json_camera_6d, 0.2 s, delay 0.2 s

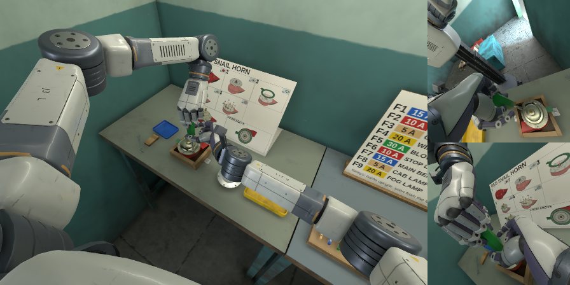R -72 -38 683, -87 -8 49, 40 -68 61, 23, tips 15 21 124, 15 73 125, 6 44 74, -10 40 66, -21 39 59. L -77 -66 651, 0 67 74, 32 -70 63, 11, tips 15 -28 124, 16 -64 125, 7 -44 67, -10 -40 59, -21 -40 54. Base. Head 24 48. Camera 646, 0 -67 -74
{"right": {"position": [-0.072, -0.038, 0.683], "rotation": [-0.285, -0.729, -0.623, 0.401, -0.680, 0.613], "gripper": 0.023, "thumb": [0.015, 0.021, 0.124], "index": [0.015, 0.073, 0.125], "middle": [0.006, 0.044, 0.074], "ring": [-0.010, 0.040, 0.066], "little": [-0.021, 0.039, 0.059]}, "left": {"position": [-0.077, -0.066, 0.651], "rotation": [-0.946, -0.242, 0.216, 0.324, -0.702, 0.634], "gripper": 0.011, "thumb": [0.015, -0.028, 0.124], "index": [0.016, -0.064, 0.125], "middle": [0.007, -0.044, 0.067], "ring": [-0.010, -0.040, 0.059], "little": [-0.021, -0.040, 0.054]}, "base": [0.000, 0.000, 0.000], "head": [0.420, 0.838]}

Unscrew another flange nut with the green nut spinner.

{"right": {"position": [-0.073, -0.038, 0.682], "rotation": [-0.285, -0.729, -0.623, 0.401, -0.681, 0.613], "gripper": 0.023, "thumb": [0.015, 0.021, 0.124], "index": [0.015, 0.073, 0.125], "middle": [0.006, 0.044, 0.074], "ring": [-0.010, 0.040, 0.066], "little": [-0.021, 0.039, 0.059]}, "left": {"position": [-0.078, -0.067, 0.652], "rotation": [-0.900, 0.324, -0.292, -0.437, -0.668, 0.603], "gripper": 0.000, "thumb": [0.016, -0.040, 0.121], "index": [0.017, -0.052, 0.121], "middle": [0.007, -0.044, 0.063], "ring": [-0.010, -0.042, 0.057], "little": [-0.021, -0.041, 0.052]}, "base": [0.000, 0.000, 0.000], "head": [0.418, 0.837]}
